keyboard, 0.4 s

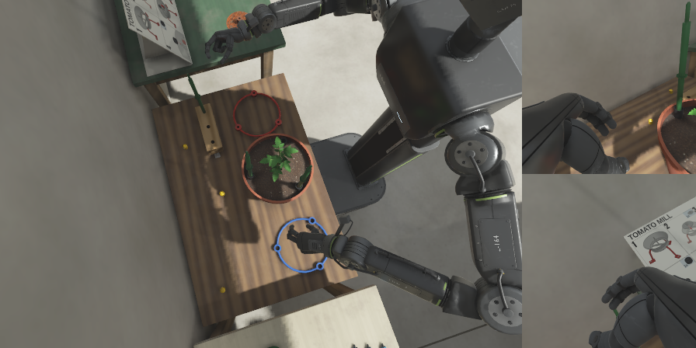R -155 846 605, -40 34 -85, -91 -8 40, 36, tips 12 15 104, 20 64 105, 5 64 105, -8 34 56, -18 33 50. L 117 909 52, -15 89 44, 98 8 17, 36, tips 12 -15 105, 20 -64 105, 5 -63 105, -8 -34 56, -18 -33 50. Base. Camera 1267, -1 97 24, 100 1 0

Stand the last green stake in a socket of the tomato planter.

R> a34 f59 w10 k9 e13 j3 L> a3 f10 s24 k13 e9 l2 x1
